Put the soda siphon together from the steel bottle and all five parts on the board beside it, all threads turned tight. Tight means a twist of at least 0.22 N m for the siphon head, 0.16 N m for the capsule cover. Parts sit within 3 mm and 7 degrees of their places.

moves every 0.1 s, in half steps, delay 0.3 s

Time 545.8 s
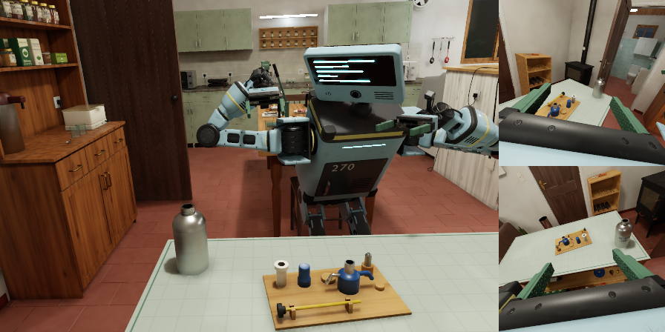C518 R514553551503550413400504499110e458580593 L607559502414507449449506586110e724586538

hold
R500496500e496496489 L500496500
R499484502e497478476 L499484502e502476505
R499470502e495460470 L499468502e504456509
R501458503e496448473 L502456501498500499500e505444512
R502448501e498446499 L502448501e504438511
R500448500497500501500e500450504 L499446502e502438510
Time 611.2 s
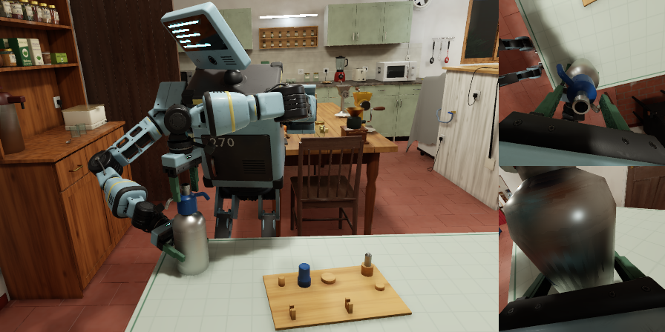C518 R460637471582530451449501414096e364596552 L453596471499600501464501407069e528536491

hold
hold
hold
L500504500500524500500
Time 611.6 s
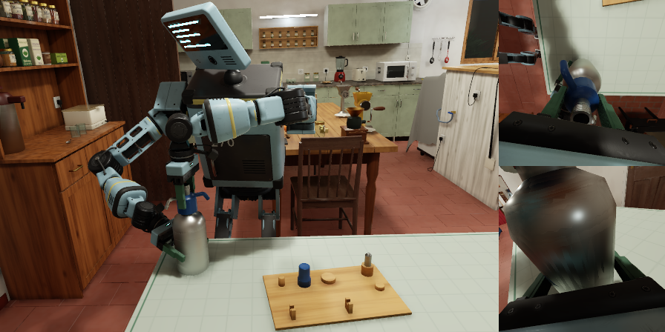C518 R460637471582530451449501414096e364596552 L453599472499600501477501403055e528537491

L500504500500550500500
L500504500500578500500
L500504500500598500500
L500504500501608503500
L500504500501612503500
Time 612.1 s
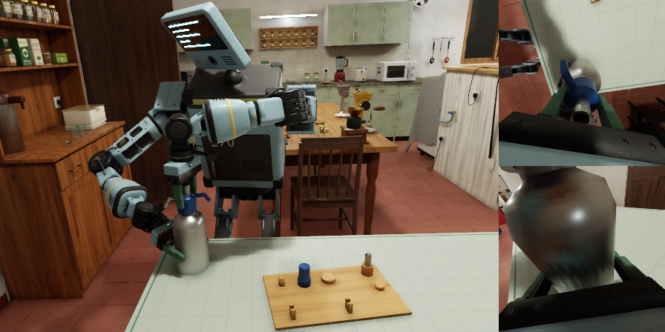C518 R460637471582530451449501414096e364596552 L453599472499600501454501411055e528538491

L500504500501612503500
L500504500499610502500
L502504501501610503500
L502504501501610503500
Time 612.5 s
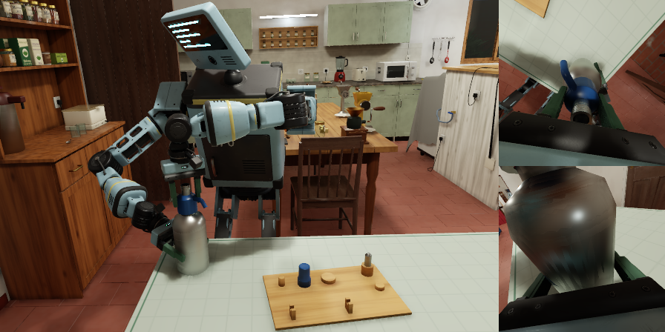C518 R460637471582530451449501414096e364596552 L453600472500600501405500470055e528540490

L502504501501612503500
L500504500501612503500
L500504500503610504500
L502504501503610504500
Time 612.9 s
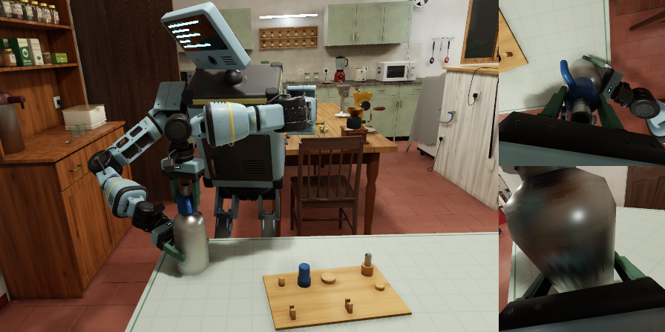C518 R460637471582530451449501414096e364595552 L453600472500600501413500549055e528542490

L502504501504608502500
L502504501504604502500
L502504501504588502500e503502499
L502504501504568500500
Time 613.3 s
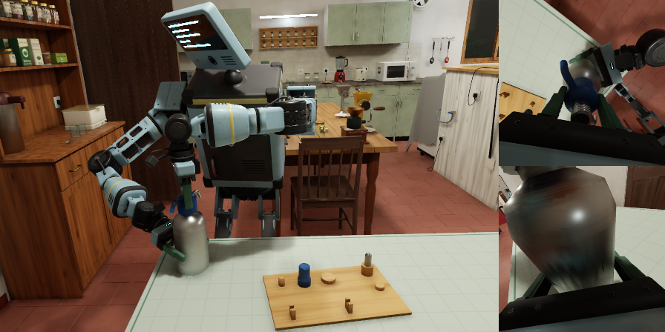C518 R460637471582530451449501414096e364595552 L453600472500600500475500597055e528544490

L503504499503554499500
L502504501503548499500
L503504499503538499500
L503504499503528499500
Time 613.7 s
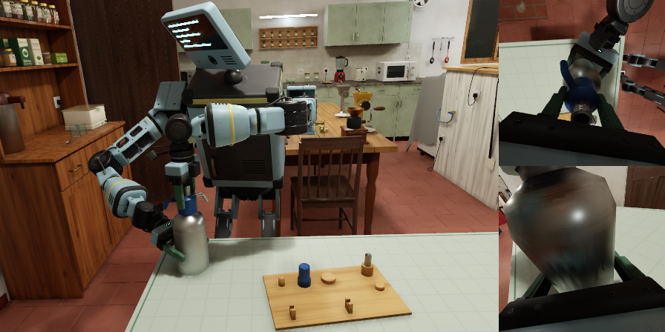C518 R460637471582530451448502414096e364596552 L453600472499600500537500593055e528544490

L503504499503518499500
hold
hold
L500500500500500500500
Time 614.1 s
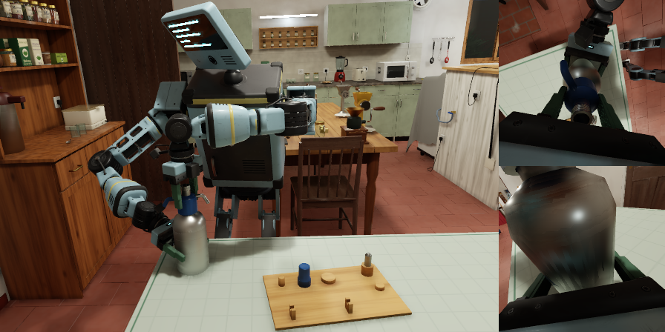C518 R460637471582530451448502415096e364596552 L453600472499600500554501584055e528545489

hold
hold
hold
L501500498500502500515
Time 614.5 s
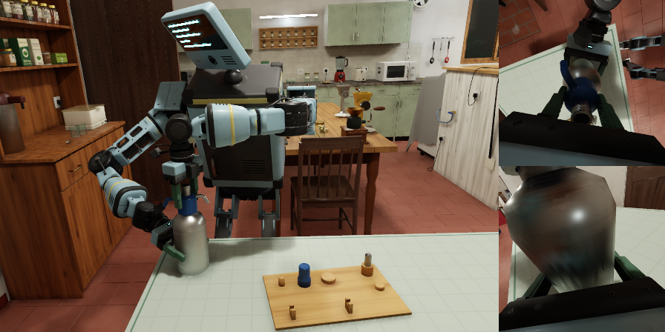C518 R460637471582530451448501414096e364596552 L453600472499600500554501584055e528545489

hold
hold
hold
hold
hold
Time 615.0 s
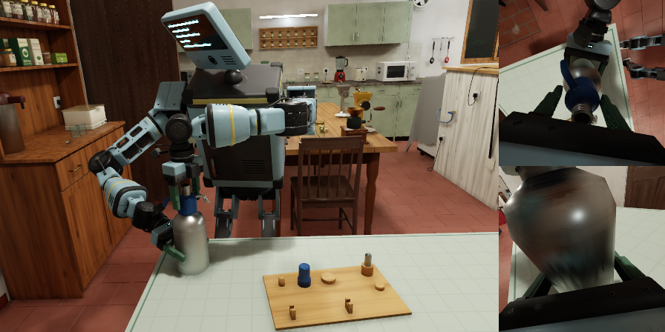C518 R460637471582530451449501414096e364596552 L453600472499600500555501584070e528545489

L500494500503502499500
L502484501
L502468501
L503452499
L510444498498494499500
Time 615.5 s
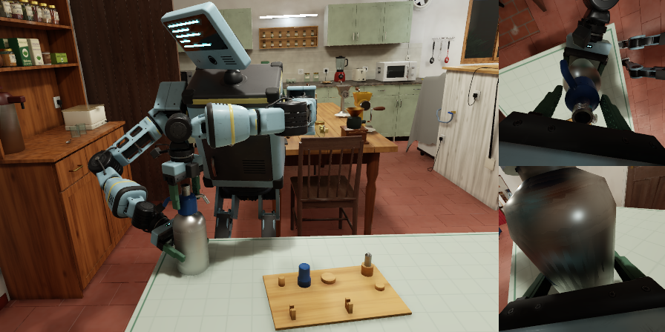C518 R460637471582530451449501414096e364596552 L453599472499600501556500583070e528545489

L524444497495486497474
L550456494491472495500
L575468493488456494500
L600486493483442494500
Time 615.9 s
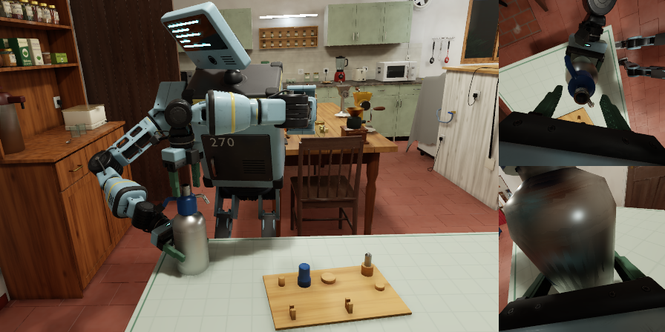C518 R460637471582530451449501414096e364596552 L455588471500600500553500585070e529540490

L615500491479434494500
L621508492475430496500
L623514493473428500500
L621522492471428503500e602492516
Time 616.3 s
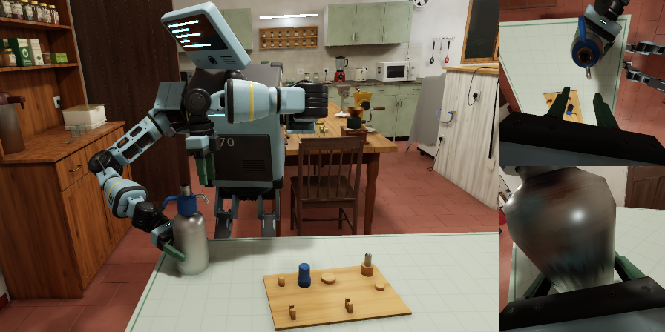C518 R460637471582530451449501414096e364596552 L473583470506599490520509597044e542533489

L619528491470430505500e593496520
L616532492470432507500
L615538494469432509500
L614544493467432512500
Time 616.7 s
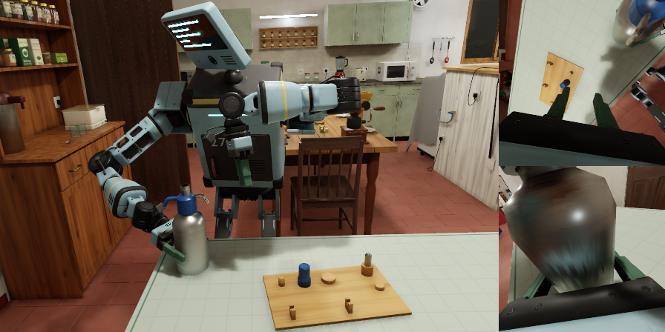C518 R460637471582530451449501414096e364596552 L499587468514596475468529590044e565531491

L612550492463434515500
L607554492462436517500
L604556494461438520500e578544542
L602560494460440522500e573546546
